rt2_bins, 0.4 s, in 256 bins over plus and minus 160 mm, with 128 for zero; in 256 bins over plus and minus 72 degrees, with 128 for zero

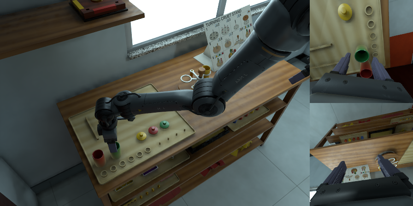R 287 -158 272, 40 14 -91, -34 94 0, 94. L 239 679 105, 0 0 -100, -100 8 0, 64. Base. Camera -324 625 923, 67 -15 -73, -22 -98 0

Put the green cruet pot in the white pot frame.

0 128 128 128 128 128 128 0 127 127 117 128 128 128 81 128 128 128
